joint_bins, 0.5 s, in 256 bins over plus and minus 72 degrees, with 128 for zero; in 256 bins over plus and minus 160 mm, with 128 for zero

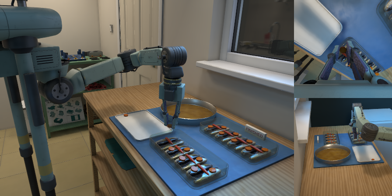R joints 0 101 77 106 -105 -100 45, 502 -379 85, 0 0 -100, 46 -89 0, 20. Torso joints 618. Base. Camera -75 -880 451, 63 70 -34, 74 -67 0

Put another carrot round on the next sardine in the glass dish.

142 125 129 117 133 125 158 38 128 128 128 128
